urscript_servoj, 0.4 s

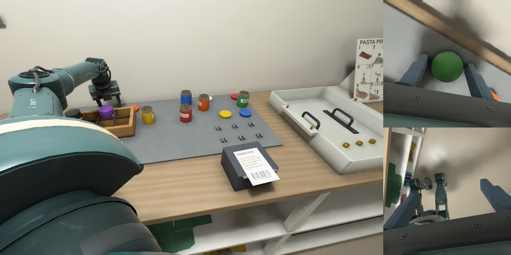R joints -17 141 42 87 -41 103 -150, 391 -279 401, 0 0 -100, 0 -100 0, 110. L joints 66 84 -78 39 -89 66 -152, 318 811 25, 10 25 -96, 95 -32 1, 66. Torso joints 314. Base. Head 45 39. Camera 90 60 453, 55 55 -63, 70 -71 0
servoj([-0.2883, 2.4643, 0.7341, 1.5183, -0.7128, 1.8031, -2.6156]) # right
rq_move(0) # right
servoj([1.1598, 1.4585, -1.3644, 0.6888, -1.5611, 1.1543, -2.6489]) # left
rq_move(102) # left
set_torso([0.314])
set_base([0.000, 0.000, 0.0000])
set_head([0.7788, 0.6794])

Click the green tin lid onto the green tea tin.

servoj([1.1636, 1.4595, -1.3652, 0.6962, -1.5753, 1.1570, -2.6401]) # left
rq_move(162) # left
set_base([0.000, 0.000, -0.0001])
